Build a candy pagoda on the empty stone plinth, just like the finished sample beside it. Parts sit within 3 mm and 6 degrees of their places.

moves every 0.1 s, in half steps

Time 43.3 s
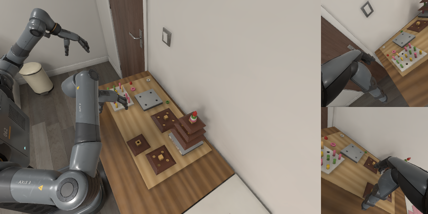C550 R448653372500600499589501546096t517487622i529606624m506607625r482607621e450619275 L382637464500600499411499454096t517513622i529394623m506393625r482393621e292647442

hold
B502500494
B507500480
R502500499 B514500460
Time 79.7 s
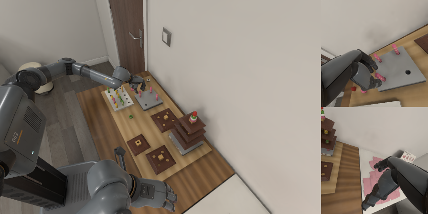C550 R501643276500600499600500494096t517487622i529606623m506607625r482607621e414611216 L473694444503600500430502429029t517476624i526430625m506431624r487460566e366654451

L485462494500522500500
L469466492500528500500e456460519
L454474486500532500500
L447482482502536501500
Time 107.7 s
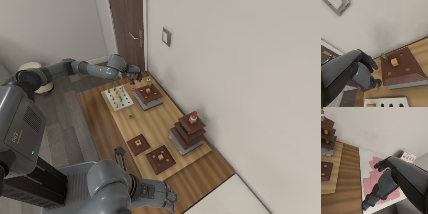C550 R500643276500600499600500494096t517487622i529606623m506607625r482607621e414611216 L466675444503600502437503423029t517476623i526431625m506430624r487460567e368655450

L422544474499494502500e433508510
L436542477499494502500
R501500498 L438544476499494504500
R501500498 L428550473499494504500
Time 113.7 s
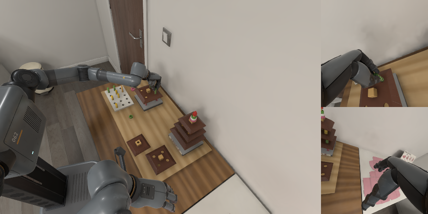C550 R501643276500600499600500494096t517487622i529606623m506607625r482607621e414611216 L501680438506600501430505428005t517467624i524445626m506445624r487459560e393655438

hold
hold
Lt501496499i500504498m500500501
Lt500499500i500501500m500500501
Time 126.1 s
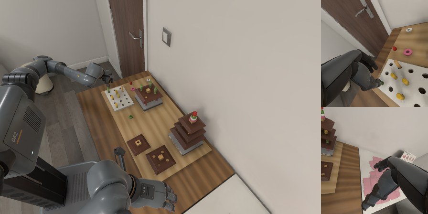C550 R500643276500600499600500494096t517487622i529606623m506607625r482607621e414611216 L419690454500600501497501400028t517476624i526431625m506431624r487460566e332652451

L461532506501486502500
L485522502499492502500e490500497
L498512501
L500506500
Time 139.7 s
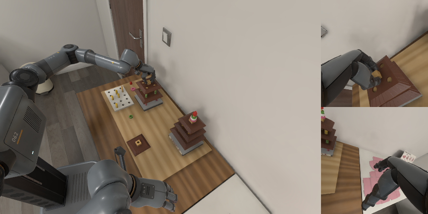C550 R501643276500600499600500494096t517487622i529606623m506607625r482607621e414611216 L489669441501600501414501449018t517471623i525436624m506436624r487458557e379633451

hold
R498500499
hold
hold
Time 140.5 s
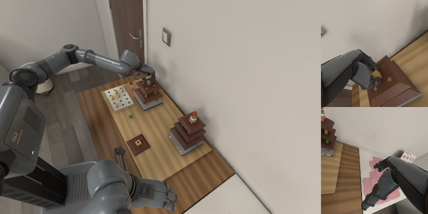C550 R501643276500600499600500494096t517487622i529606623m506607625r482607621e414611216 L489670441500600501414501449018t517471623i525436624m506436624r487458557e379633451

L499508498502500501500
L500510500
L500508500
L498506499
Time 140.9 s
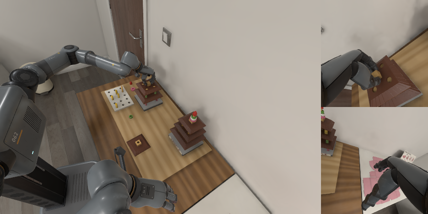C550 R501643276500600499600500494096t517487622i529606623m506607625r482607621e414611216 L489672441500600502414501449018t517471623i525436624m506436624r487458557e379634451

hold
hold
hold
hold
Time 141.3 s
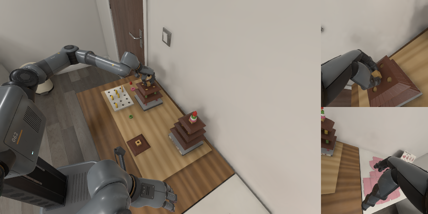C550 R501643276500600499600500494096t517487622i529606623m506607625r482607621e414611216 L489673441500600502414501449018t517471623i525436624m506436624r487458557e379634451

L500500500t501495499i500502500m500503499r500499499
L502500499t500498500i500501500m500501500r500500499
Lt500501500i500499500m500499500r500501500
Lt500501500i500499500r500501501
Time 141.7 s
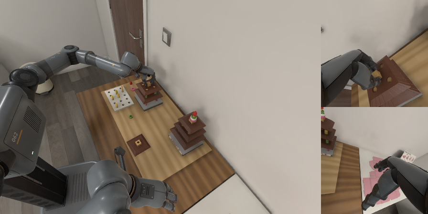C550 R501643276500600499600500494096t517487622i529606623m506607625r482607621e414611216 L489672441500600502414501449020t517472624i525435624m506435625r487458557e379634451

Lt500502500i500498500m500498500
L498500499t500502500i500497500m500497500
Lt500506500i501494500m500494500r500500501
Lm500494500r500501505
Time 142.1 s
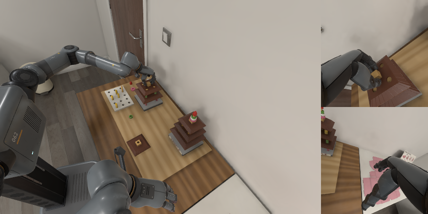C550 R501643276500600499600500494096t517487622i529606623m506607625r482607621e414611216 L489673441500600502414501449029t517476624i526430624m506431625r487458558e379634451

Li500496500r500502506
Lr500501506
Lr500500504
Lr500500503
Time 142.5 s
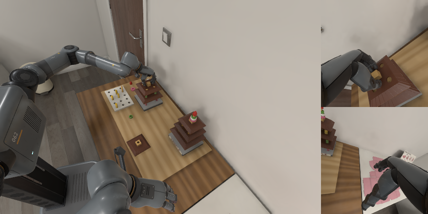C550 R501643276500600499600500494096t517487622i529606623m506607625r482607621e414611216 L489673441500600502414501449034t517478624i526428624m506428625r487460564e379634451

L500496500
L499484502
L499472502r500500501
L498466499
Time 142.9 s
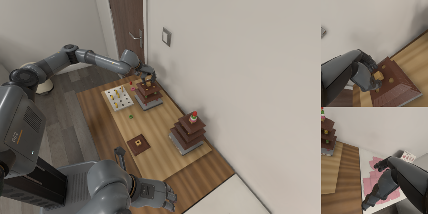C550 R501643276500600499600500494096t517487622i529606623m506607625r482607621e414611216 L489669441500600502414501449034t517479624i526428625m506428625r487460567e379633451

L498466499
L500478500
hold
hold
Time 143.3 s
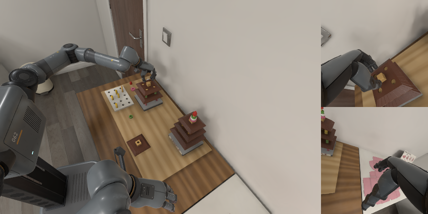C550 R501643276500600499600500494096t517487622i529606623m506607625r482607621e414611216 L489665441500600502414501449034t517479624i526428625m506428625r487460567e380631451

hold
hold
Le505530495
Le511552490
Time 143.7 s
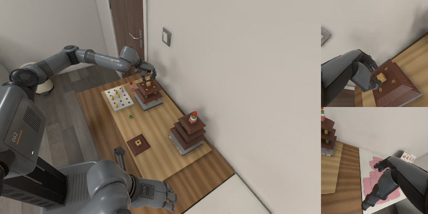C550 R500643276500600499600500494096t517487622i529606623m506607625r482607621e414611216 L489665441500600502414501449034t517479624i526428625m506428625r487460567e380634451

L500502500e512556487
Le515554483
L499500502e513552481
Le510534486
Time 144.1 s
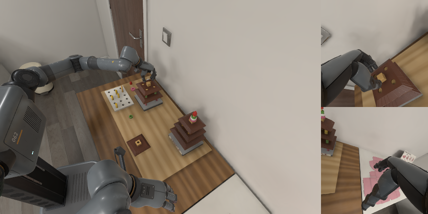C550 R501643276500600499600500494096t517487622i529606623m506607625r482607621e414611216 L489665441500600502414501449034t517479624i526428625m506428625r487460567e383646447

hold
hold
hold
L492490500500502500500t500498500m500501500
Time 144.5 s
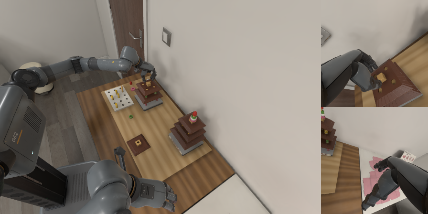C550 R501643276500600499600500494096t517487622i529606623m506607625r482607621e414611216 L489665441500600502414501449034t517479624i526428625m506428625r487460567e384647447

L483482502500506500500t501494499i500502500m500503499r500500499
L467482502500510500500t500498500m500502500r500499500
L452488502500512500500t500498500i500501500m500501500
L450494503500512500500t500495499i500502499m500502499r500500498
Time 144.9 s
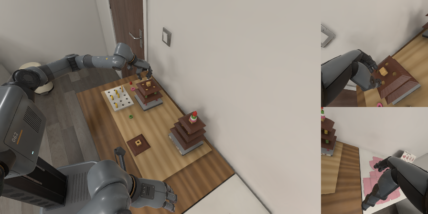C550 R501643276500600499600500494096t517487622i529606623m506607625r482607621e414611216 L482662441500600502411501455029t517475623i526429624m506430624r487459567e377646450

L452504502500510500500t500499500i500501500m500501500r500501500
L444518502498514501500t500502500
R501500498 L429532502498520501500r500500501
L420546504500522500500
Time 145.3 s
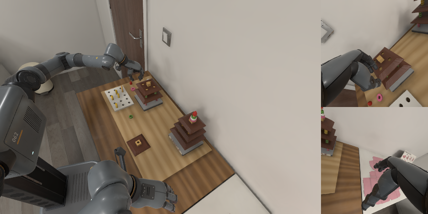C550 R501644276500600499600500494096t517487622i529606623m506607625r482607621e414611216 L467667442501600501405501467028t517476623i526430624m506431624r487460566e362647454

R498498501 L416554505500522500500
L427552504500520500500
L439550503499518502500
L446552502499518502500
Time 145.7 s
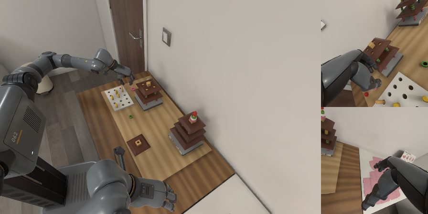C550 R500643276500600499600500494096t517487622i529606623m506607625r482607621e414611216 L452678443501600501402501482029t517476623i526430624m506431624r487460567e342647454

L441554503499518502500
L435560504498520501500
R498498499 L433564505498520499500
L445558504500516500500
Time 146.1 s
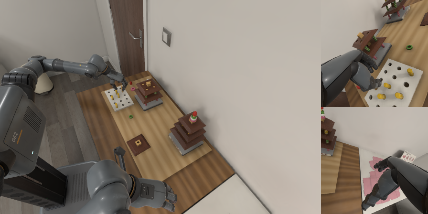C550 R500643276500600499600500494096t517487622i529606623m506607625r482607621e414611216 L438691443502600500400502496029t517476623i526430624m506431624r487460567e326652449

R500500500 L464544503499512502500
L485528502499508502500
L496518499
L501510498
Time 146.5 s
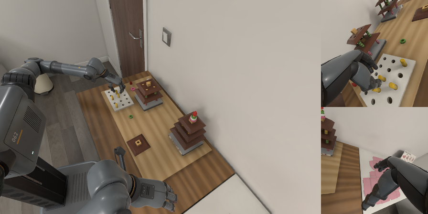C550 R501643276500600499600500494096t517487622i529606623m506607625r482607621e414611216 L435696443501600500400501501029t517476623i526430624m506431624r487460567e321653447

hold
hold
hold
R501500498 L499510502t500498500i500502500m500502500
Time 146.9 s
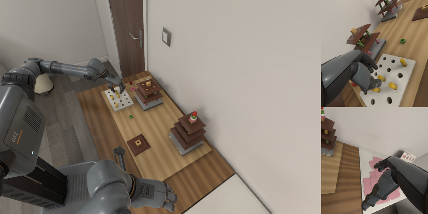C550 R500643276500600499600500494096t517487622i529606623m506607625r482607621e414611216 L435697443501600500400501501029t517476623i526430624m506431624r487460567e321654447

R500500500 L499522504t500496500i500504500m500505500
L497526503t500496500i500504500
L498524501t500496500i500504500m500505500
L500520500t500497500i500504500m500505500
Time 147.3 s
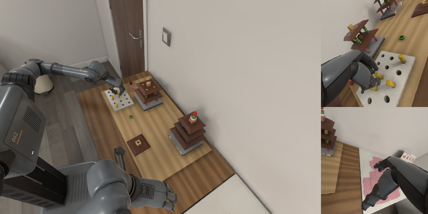C550 R500643276500600499600500494096t517487622i529606623m506607625r482607621e414611216 L435702444501600500400501501019t517471623i525435624m506437624r487460567e320655446

L500512500t500497500i500504500m500505500
Lt500497500i500504500m500505500
Lt500497500i500505500m500505500
L500500500t500496500i500505500m500505500
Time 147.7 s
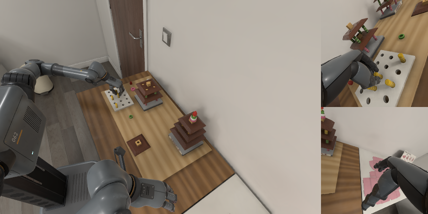C550 R500643276500600499600500494096t517487622i529606623m506607625r482607621e414611216 L435703444501600500400501501010t517468623i525440625m506443625r487460567e320656446

L500498500t500496500i500505500m500505500
L500488500t500501500i500500499m500505500
L502476499t500497499i500502499m500501499
L508460500t501495499i500503499r500500497
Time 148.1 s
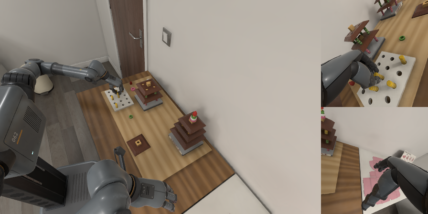C550 R500643276500600499600500494096t517487622i529606623m506607625r482607621e414611216 L435699444501600500400501501007t517468623i525442624m506447624r487460566e321655446

R501500498 L518444501500498500500t500496499i500502500e523478516
L534426503500494500500i500503499m500501499r500500497e537470524
L548416504500494500500r500500498
L552416505500494500500r500499498
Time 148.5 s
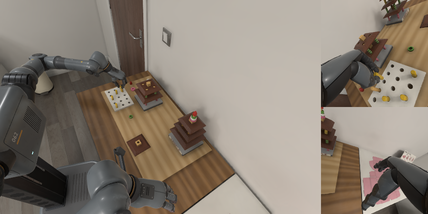C550 R501643276500600499600500494096t517487622i529606623m506607625r482607621e414611216 L444683445501600500400501497006t516467623i524442624m506446624r487460563e328649451

L552422505500494500500m500501500
L558424507500492500500
R499498502 L566424509500492500500
L578432510501492498500
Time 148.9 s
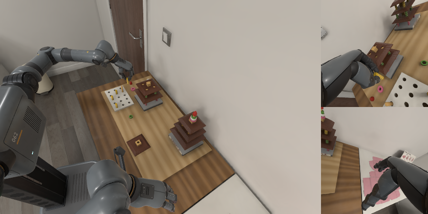C550 R501643276500600499600500494096t517487622i529606623m506607625r482607621e414611216 L457667446500600500400500492006t516467623i524443624m506446624r487459562e343640456

L586444510501494498500
L582462509499494498500
R501500498 L573478505501496498500t501496500r500500499
R498500499 L555490504501496498500t501496499i500503499
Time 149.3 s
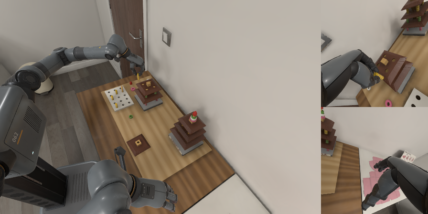C550 R501643276500600499600500494096t517487622i529606623m506607625r482607621e414611216 L474660448500600500401500488006t517467624i524442624m506446624r487459561e362640455

L545496503501496498500t501495499r500500499
L554502506501496498500t501496499r500500499
R500500500 L566506507501496498500t501497499
L565510504501496498500
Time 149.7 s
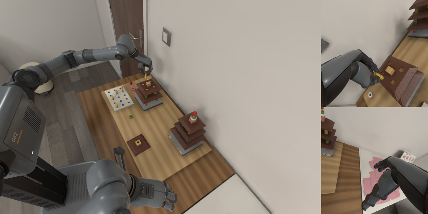C550 R501643276500600499600500494096t517487622i529606623m506607625r482607621e414611216 L486661450501600500401501485005t517466623i524442624m506446624r487459560e375642452

L553516503t501496499
L528516503501498498500i500504499m500501500
L508512502
L498506501
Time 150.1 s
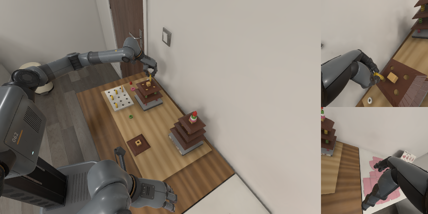C550 R501643276500600499600500494096t517487622i529606623m506607625r482607621e414611216 L492664450501600500401501483005t517466623i524443624m506447624r487459560e381643449

L498502501
hold
hold
L498504501
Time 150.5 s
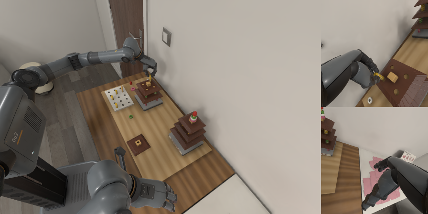C550 R501643276500600499600500494096t517487622i529606623m506607625r482607621e414611216 L491664450501600500401501483005t517466623i524443624m506447624r487459560e381644449

L495508503
L498510501
L500510500
R501500498 L501510498
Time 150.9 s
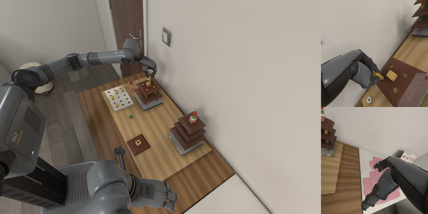C550 R501643276500600499600500494096t517487622i529606623m506607625r482607621e414611216 L491666451501600500401502483005t517466623i524443624m506447624r487459560e380644449

L501508498
hold
hold
hold
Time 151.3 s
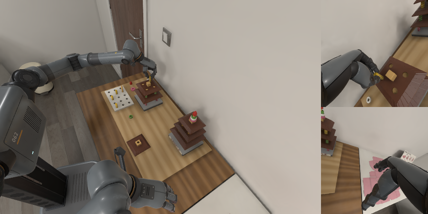C550 R501643276500600499600500494096t517487622i529606623m506607625r482607621e414611216 L491667450502600500401502483005t517466623i524443624m506447624r487459560e380645449

L500500500
Lt500496499i500503499
Lt500499500i500501500
Lt500501500i500499500m500499500
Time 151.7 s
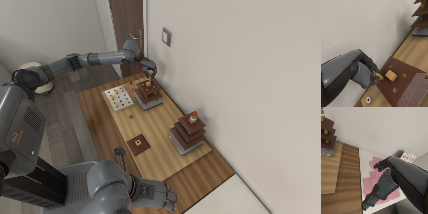C550 R501643276500600499600500494096t517487622i529606623m506607625r482607621e414611216 L491667450501600500401502483006t517467624i524442625m506447624r487459560e380645449

Lt500501500i500499500m500498500
R499500502 L498500501t500502500i500498500m500497500
Lt500503500i500497500m500497500
Lt500506500i501494500m500493500r500500501
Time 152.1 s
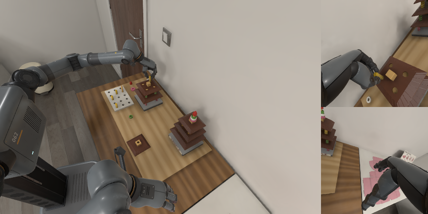C550 R501643276500600499600500494096t517487622i529606623m506607625r482607621e414611216 L491667450501600500401502483012t516470624i525440625m506443624r487459560e380645449

L500500500t500509500i501490500m500487500r500501504
Lt500506500r500501505
Lt500503500r500501504
Lr500500503
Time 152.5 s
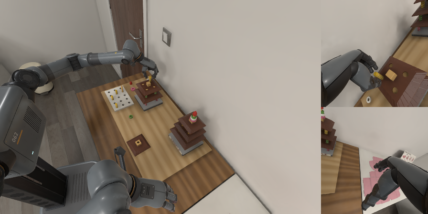C550 R501643276500600499600500494096t517487622i529606623m506607625r482607621e414611216 L491667450501600500401501483029t516476624i526431625m506431624r487460565e380645449

hold
L500498500
L500488500
L498474499
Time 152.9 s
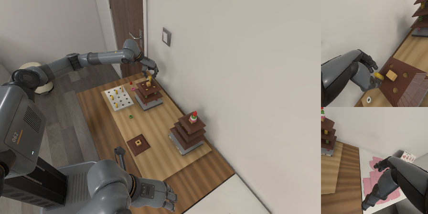C550 R501643276500600499600500494096t517487622i529606623m506607625r482607621e414611216 L491666450501600500401501483029t516477624i526430625m506431624r487460566e380644449

L490454497500504500500
R499500498 L479442494500506500500
R498498499 L463454492500506500500
L454474492500506500500
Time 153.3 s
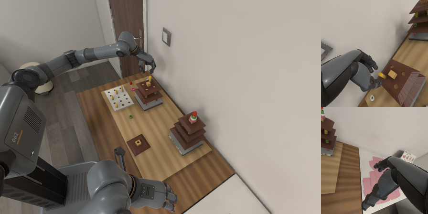C550 R501643276500600499600500494096t517487622i529606623m506607625r482607621e414611216 L485656449502600500401502487029t516477624i526430625m506431624r487460566e377641451

L458492495
L462502494499504502500
L449516491499506502500
R501502498 L434528485500510500500
